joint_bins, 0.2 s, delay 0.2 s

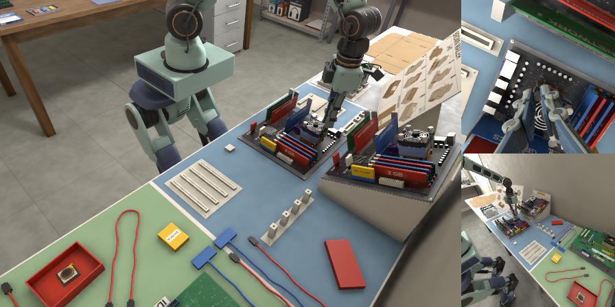R joints -52 40 -50 102 37 56 126, 504 135 94, 0 1 -100, 65 -76 -1, 10. Torso joints 312. Base. Camera 771 -612 630, -47 55 -69, 73 68 5

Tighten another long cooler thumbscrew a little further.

128 128 127 128 129 128 135 0 128 128 128 128
